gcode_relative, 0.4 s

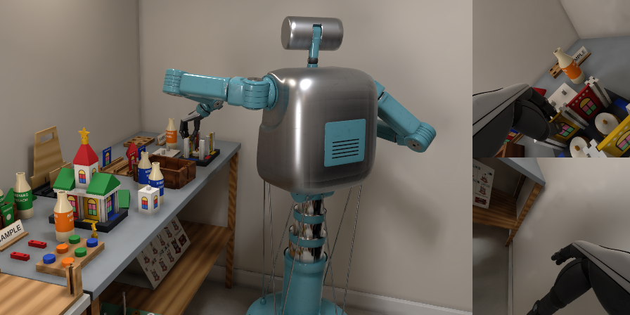R 249 -350 0, -9 0 -100, 100 0 -9, 96, tips 15 -12 123, 21 106 124, 4 106 125. L 536 266 99, 3 3 -100, -74 -68 -4, 3, tips 15 -36 124, 22 -54 126, 3 -54 126. Base. Camera -1279 1075 664, 82 -48 -31, -49 -87 4

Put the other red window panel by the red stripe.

T2 G91 G1 X0.0 Y0.0 Z0.0 A0.0 B0.0 C0.0 S21.6
T2 M100 (thumb) -0.2 9.0 0.2
T2 M100 (index) 0.2 -9.7 0.0
T2 M100 (middle) 0.0 -10.9 0.1
